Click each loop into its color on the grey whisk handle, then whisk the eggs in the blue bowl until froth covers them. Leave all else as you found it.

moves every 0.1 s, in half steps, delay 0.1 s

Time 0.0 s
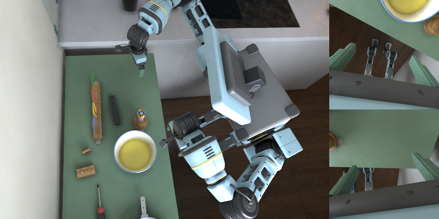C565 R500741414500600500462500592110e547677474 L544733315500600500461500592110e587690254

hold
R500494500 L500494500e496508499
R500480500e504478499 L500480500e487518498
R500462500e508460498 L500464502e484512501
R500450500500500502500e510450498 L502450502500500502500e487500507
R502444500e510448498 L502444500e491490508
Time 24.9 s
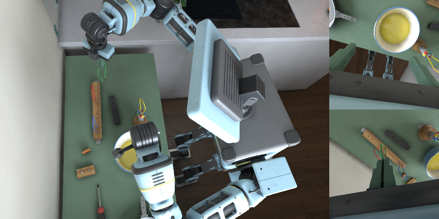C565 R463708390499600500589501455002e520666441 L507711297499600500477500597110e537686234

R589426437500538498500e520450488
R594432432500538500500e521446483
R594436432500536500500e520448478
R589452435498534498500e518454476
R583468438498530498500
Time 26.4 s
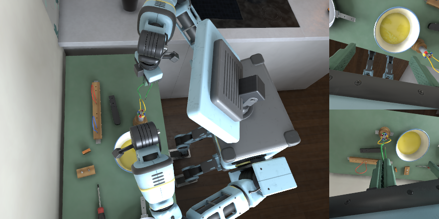C565 R509684357500600500546500411002e527646430 L507711297499600500477500597110e537686234

R498558502e474538511
R498574500
R500586500
R502590500
R500584500
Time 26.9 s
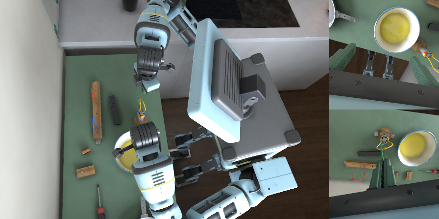C565 R509702357500600501546500411002e522654433 L507711297500600500477500597110e537685234

R500574500
R500552500
R500534500e496510503
hold
R500504500
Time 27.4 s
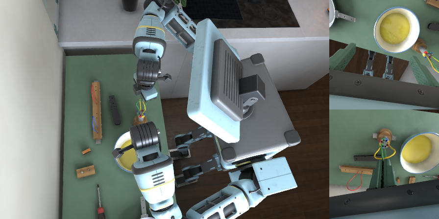C565 R509718357500600500546500411002e518661434 L507711297500600500477500597110e537685234

R500498500
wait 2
R502502500
R502504502
R502508502
R500510500
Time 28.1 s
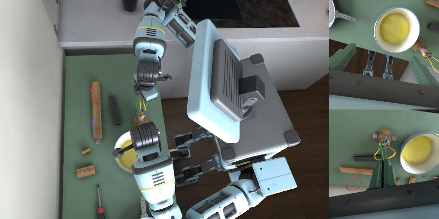C565 R509718357500600500546500411002e518661434 L507711297499600500477500597110e537686234

R500510500
R500510500
R500510500
R500510500
R500510500
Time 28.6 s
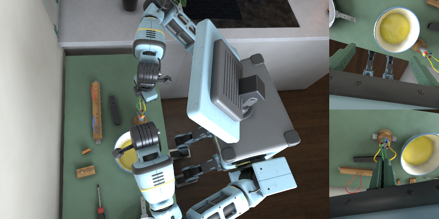C565 R509721358500600500546500411002e518662434 L507711297499600500477500597110e537686234

R500510500
R500510500
R500510500
R500514500
R500518500
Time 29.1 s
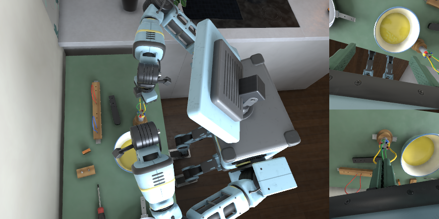C565 R509722357500600500546500411002e517663434 L507711297499600500477500597110e537686234

R498522500
R500526502
R500500502
hold
hold
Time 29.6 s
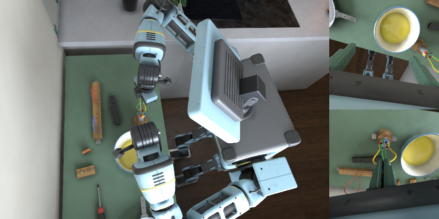C565 R509723357499600500546500411002e517663434 L507711297500600500477500597110e537686234

hold
hold
hold
R500500500500500500527
hold
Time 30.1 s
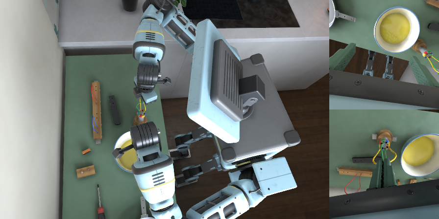C565 R509723357500600500546500411002e517663434 L507711297499600500477500597110e537686234

hold
R500500502
R500498502
R500482500
R498464498
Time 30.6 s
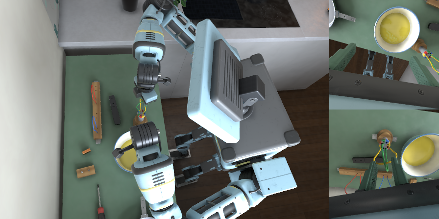C565 R509723358500600500546500411029e517663434 L507711297499600500477500597110e537686234

R482470493500488500500
R465488489500474500500
R444508485500462500500
R431522479502452500500e476516470
R426530476502448500500
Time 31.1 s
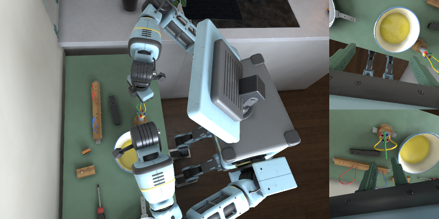C565 R504717356500600500557500418029e515664432 L507711297499600500477500597110e537686234

R424530477500448500500
R424530479500448502500
R424528479498446502500
R424530477498446502500
R424530477500448502500
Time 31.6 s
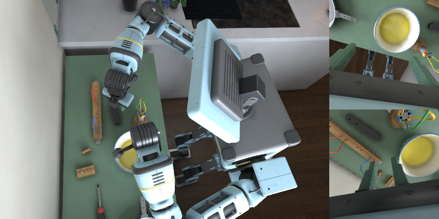C565 R482726349500600501591500459029e508671422 L507711297499600500477500597110e537685234

R426528476500448502500
R428526478500450500500
R437526482500458500500
R450524484500466502500e491514463
R463522487498480502500e492512471
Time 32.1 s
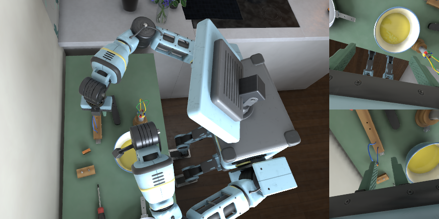C565 R462733344501600501600499503029e503678409 L507711297499600500477500597110e537685234

R472522491e494512479
R483516495
R496510499500500500500
R500500500
hold
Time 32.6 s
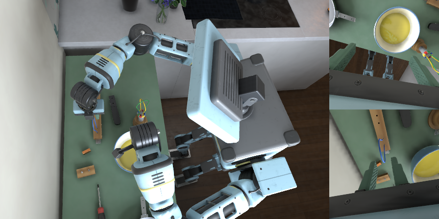C565 R456738341500600500599500512029e501681404 L507711297499600500477500597110e537686234

hold
R498510500
R498524500
R498536502500498500500
R498538502
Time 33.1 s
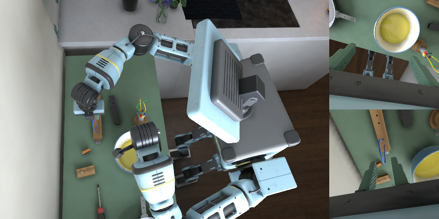C565 R456741341500600500599500512029e501682405 L507711297499600500477500597110e537686234

R498534502
R498524502
R498514502
R500506500
hold
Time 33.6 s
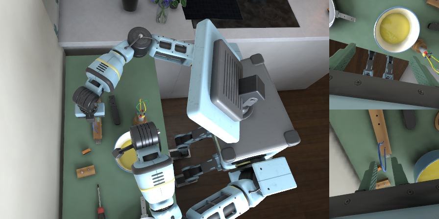C565 R456748342500600500599500513029e501686405 L507711297499600500477500597110e537686234

R500500500500500500471
R500500500
hold
hold
hold
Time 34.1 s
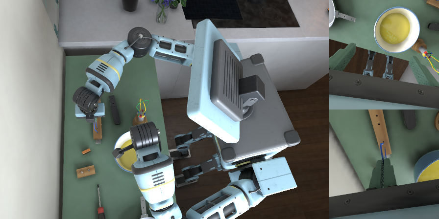C565 R456748342500600500599500513002e500686405 L507711297499600500477500597110e537686234

hold
R500476500
R502450500500498500500
R509426502500486500500
R519414504500474500500
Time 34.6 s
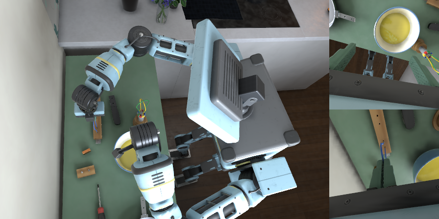C565 R456743342500600500599500513002e501683405 L507711297500600500477500597110e537686234

R530396508500460500500
R539384511502450500500e518442517
R546380513502446500500e520442520
R552382514500444500500e522446520
R561386518500448500500
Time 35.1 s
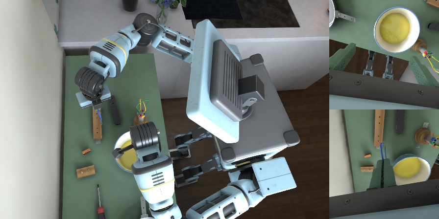C565 R464715344499600500587501549002e505670410 L507711297500600500477500597110e537686234

R572398522502456498500
R582400522502458500500e537442531
R589406525500458500500e542440534
R593426526500462498500e536460538
R593452528500466498500
